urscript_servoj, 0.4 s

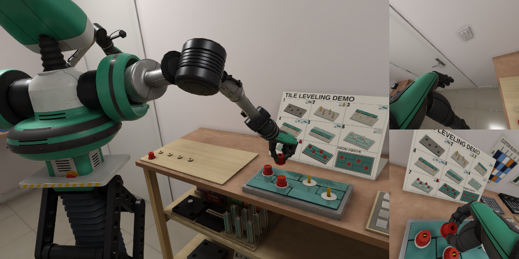R joints 71 132 -110 115 35 -23 88, 190 -645 968, 19 3 -98, 51 -86 7, 19, tips 15 29 124, 24 64 125, 6 61 125, -10 43 56, -22 42 51. L joints 85 19 -49 87 46 -107 47, 548 60 1295, 0 0 -100, -100 0 0, 96, tips 15 12 123, 21 -106 124, 4 -106 125, -13 -107 122, -28 -104 102. Torso joints 374. Base. Camera -705 -555 1412, 92 21 -33, 18 -97 -13
servoj([1.2437, 2.2974, -1.9168, 2.0004, 0.6102, -0.4076, 1.5378]) # right
rq_move(205) # right
set_thumb([0.015, 0.029, 0.124]) # right
set_index([0.024, 0.064, 0.125]) # right
set_middle([0.006, 0.061, 0.125]) # right
set_ring([-0.010, 0.043, 0.056]) # right
set_little([-0.022, 0.042, 0.051]) # right
servoj([1.4875, 0.3263, -0.8508, 1.5237, 0.8114, -1.8618, 0.8142]) # left
rq_move(0) # left
set_thumb([0.015, 0.012, 0.123]) # left
set_index([0.021, -0.106, 0.124]) # left
set_middle([0.004, -0.106, 0.125]) # left
set_ring([-0.013, -0.107, 0.122]) # left
set_little([-0.028, -0.104, 0.102]) # left
set_torso([0.374])
set_base([0.000, 0.000, 0.0000])

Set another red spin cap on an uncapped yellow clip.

servoj([0.8823, 2.1518, -1.7758, 1.7060, 0.9340, -0.2289, 1.3356]) # right
rq_move(244) # right
set_thumb([0.018, 0.050, 0.118]) # right
set_index([0.022, 0.053, 0.122]) # right
set_middle([0.005, 0.053, 0.122]) # right
set_ring([-0.011, 0.043, 0.056]) # right
set_base([0.000, 0.000, 0.0004])
